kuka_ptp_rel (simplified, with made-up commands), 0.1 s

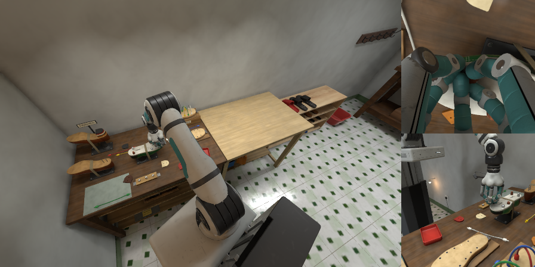R joints 8 58 80 0 43 -39, 673 -85 131, -1 0 -100, 85 52 -1, 13, tips 0 -19 146, 9 -3 143, -7 15 144, -8 -3 143, -9 -15 148. Torso joints 834. Base. Camera 0 132 978, 49 -45 -75, -68 -74 0

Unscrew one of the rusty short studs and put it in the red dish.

GRIP(0.1)
SET_thumb({thumb_x 0.0, thumb_y -1.9, thumb_z 0.0})
SET_index({index_x 2.3, index_y -0.8, index_z 1.4})
SET_middle({middle_x 1.1, middle_y 1.9, middle_z 1.5})
SET_ring({ring_x -0.7, ring_y 1.9, ring_z 1.4})
SET_little({little_x -3.0, little_y -0.4, little_z 2.3})
